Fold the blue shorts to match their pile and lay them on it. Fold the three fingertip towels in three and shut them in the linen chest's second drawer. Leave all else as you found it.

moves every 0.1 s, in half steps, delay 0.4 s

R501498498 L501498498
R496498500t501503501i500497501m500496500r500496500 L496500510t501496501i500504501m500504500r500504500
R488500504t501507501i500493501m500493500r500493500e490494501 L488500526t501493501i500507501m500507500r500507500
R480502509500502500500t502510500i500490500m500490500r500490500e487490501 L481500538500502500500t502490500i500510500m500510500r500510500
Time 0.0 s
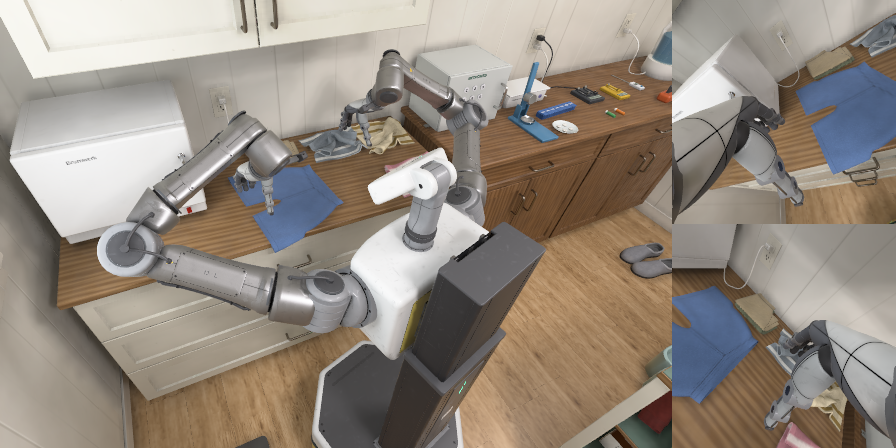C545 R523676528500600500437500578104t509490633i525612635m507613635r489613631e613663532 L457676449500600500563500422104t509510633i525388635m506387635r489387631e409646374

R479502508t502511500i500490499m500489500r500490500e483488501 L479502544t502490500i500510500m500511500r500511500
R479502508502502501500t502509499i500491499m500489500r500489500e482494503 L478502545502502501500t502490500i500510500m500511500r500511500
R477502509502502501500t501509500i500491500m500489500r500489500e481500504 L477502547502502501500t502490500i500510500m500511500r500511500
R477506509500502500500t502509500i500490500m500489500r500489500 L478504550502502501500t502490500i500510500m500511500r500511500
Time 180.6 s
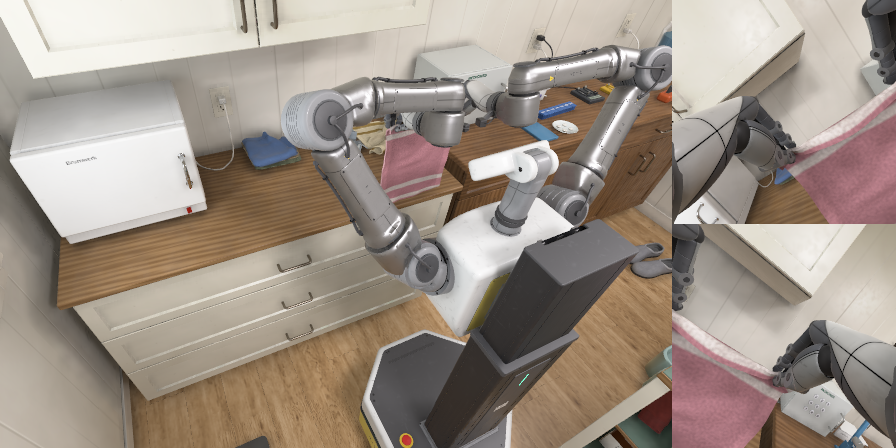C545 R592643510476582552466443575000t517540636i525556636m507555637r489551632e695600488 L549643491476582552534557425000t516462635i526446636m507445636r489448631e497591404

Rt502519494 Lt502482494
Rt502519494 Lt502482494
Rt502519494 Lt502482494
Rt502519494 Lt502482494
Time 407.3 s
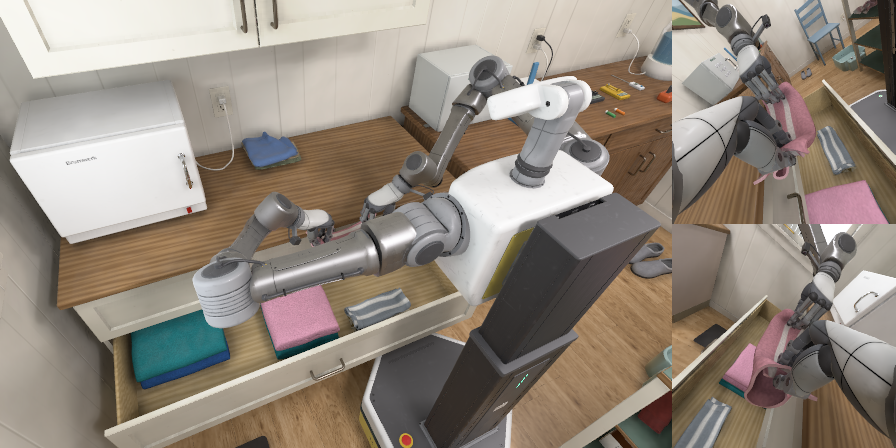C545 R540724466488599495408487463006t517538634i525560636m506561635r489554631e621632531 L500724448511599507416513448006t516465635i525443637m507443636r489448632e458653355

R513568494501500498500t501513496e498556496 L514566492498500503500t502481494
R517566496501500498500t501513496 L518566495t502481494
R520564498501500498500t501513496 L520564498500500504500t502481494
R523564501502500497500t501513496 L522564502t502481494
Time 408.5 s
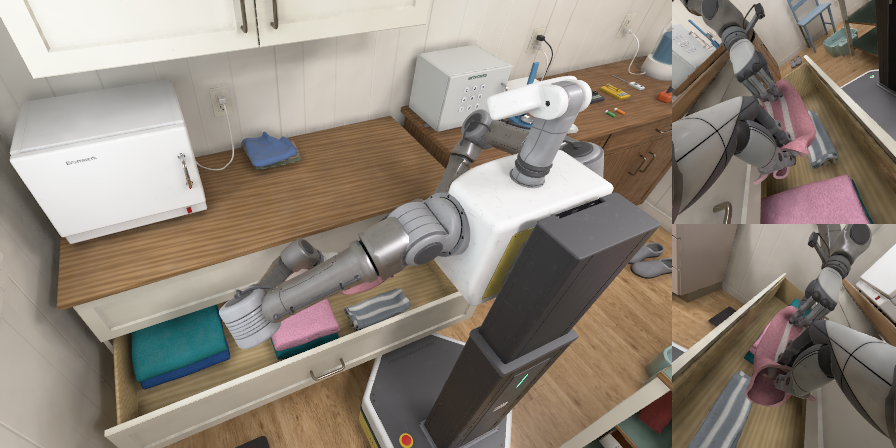C545 R551768465493600497407493463006t517538634i525560636m506561635r489554631e627669529 L511768447507600504415508447006t516465635i525443637m507443636r489448632e463682361

R533552512502500497500t501514495i499491497m500495498r500499500e531538489 L533550512t502481494
R536548514t501514495e533534490 L535546513498500503500t502481494
R538546515502502497500t501514496e534530491 L538546515500500504500t502481494
R538544515t501514496e533530490 L537544516500500504500t502481494
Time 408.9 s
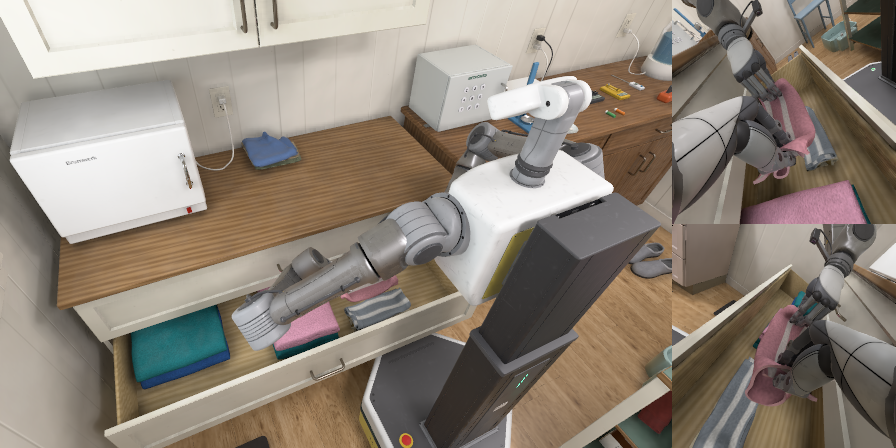C545 R557781468495600498407495463006t517539635i525560636m506561635r489554631e633679527 L517781450505600503415506447006t516465635i525443637m507443636r489448632e467693366

R535544515502500497500t501514496e534528488 L535540515498500503500t502481494
R533544516t501514495i498491497e530528486 L532542513498500503500t502481494
R529542511499500497500t501514495m500494498e524528485 L529542511t502481494
R523542508500500496500t501514495e520530484 L523542508500500504500t502481494
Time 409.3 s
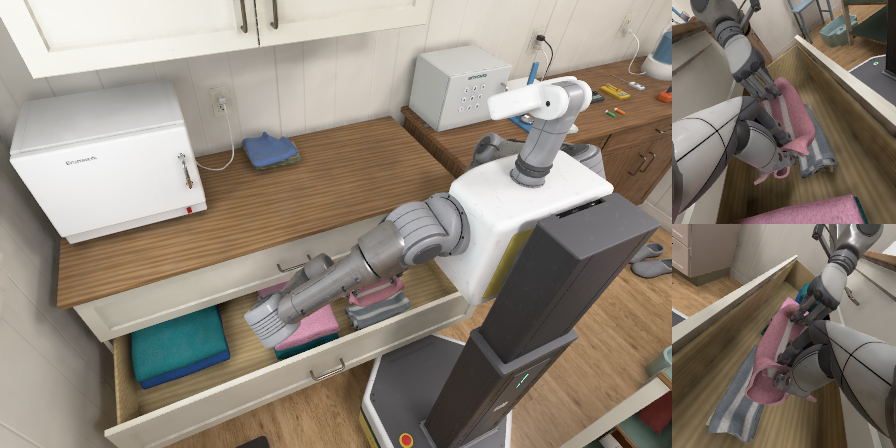C545 R566793471497600499407497463006t517539635i526560636m507561635r489554632e643689524 L526793454503600501415503447006t516465635i525443637m507443636r489448632e473704373

R519544507t501514495e515530481 L516542508t502481494
R515544507501500498500t501515495r500499500e511532479 L513542506499500502500t502481494
R511542505501500498500t501515495e510532478 L511542502499500502500t502481494
R510542504t501515496e508532477 L509540501t502481494
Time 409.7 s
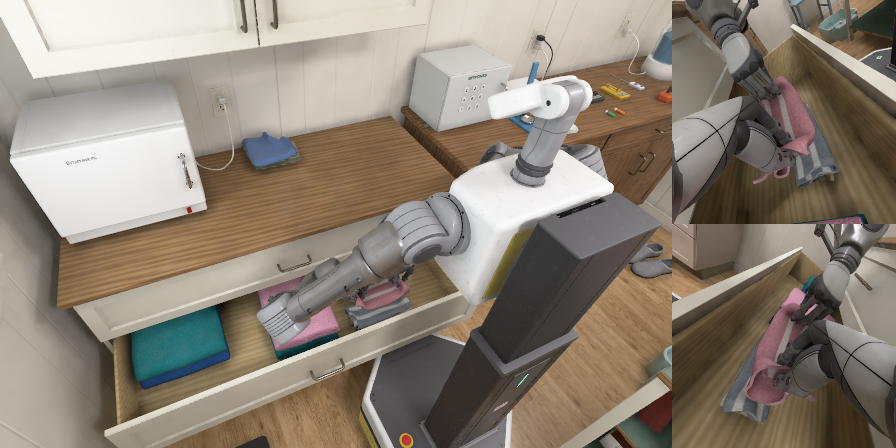C545 R571802474500600499407499463006t516538635i525560636m507561636r489554632e648694522 L532802456501600500415501448006t516465635i525443637m507443636r489448632e477710377

R506532502503500499500t501514496e506526480 L504530500499500502500t502481494
Rt501515495i498490497e501512491 L500514500t502481494
Rt502515495m499494498r500499499 L500502500t502481494
R500498500t502515495 Lt502481494
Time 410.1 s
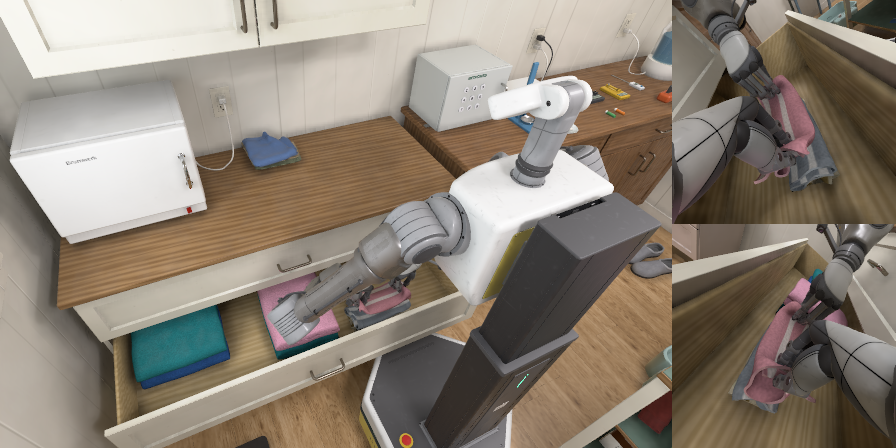C545 R574813475501600500407501463006t516538635i525560636m507561636r488554632e651703516 L535813457500600499415500448006t516465635i525443637m507443636r489448632e484717381

Rt502515495r500498500 Lt502481494
Rt502516495i498490496 Lt502481494
Rt502516495 Lt502481494
Rt502516495 Lt502481494
R502504501t502516495 L499502497t502481494
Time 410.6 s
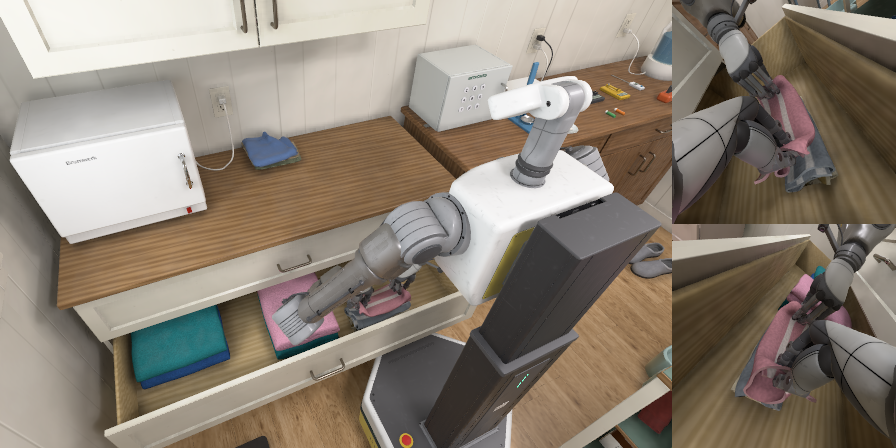C545 R574815475501600501407501463006t516538635i525559636m506560636r488553632e652705514 L535815457499600499415499448006t516465635i525443637m507443636r489448632e485718382

R500510500t502516495 L498510499t502481494
R501516498t502516495m500494497 L497518498t502481494
R501520498t502516495 L497520498t502481494
R498522499t502516495 L498522496t502481494
R498524499t502516495 L498524496t502481494
R499526497t502516495 L498526496t502481494
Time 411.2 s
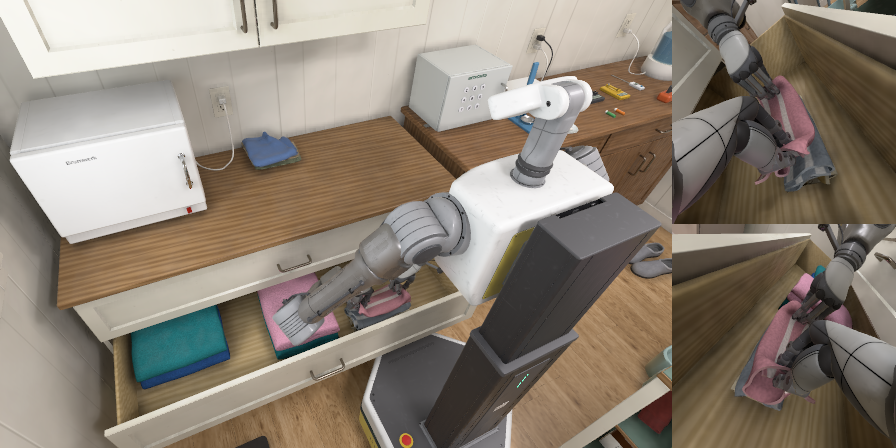C545 R574817475501600501407501463006t516538635i525560636m506560636r488553632e652707513 L534817457499600499415499448006t516465635i525443637m507443636r489448632e486719382

R500526500t502516495 L498526496t502481494
R501524498t502516495 L499524497t502481494
R500522500t502516495 L498522499t502481494
R501522498t502515495 L498520499t502481494
